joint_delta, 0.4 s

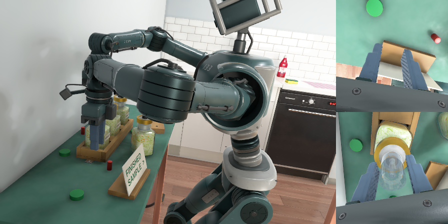R joints 109 0 -102 71 -68 85 -43, 473 63 188, 0 0 -100, -93 -37 0, 41. L joints 114 64 -110 118 -80 87 -128, 393 273 150, 0 0 -100, 0 -100 0, 30. Torso joints 362. Base. Camera 145 935 485, 9 -95 -31, -98 -13 11

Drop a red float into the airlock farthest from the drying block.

R502500502497503504499500 L500498501501501500503500 T501 B500500500
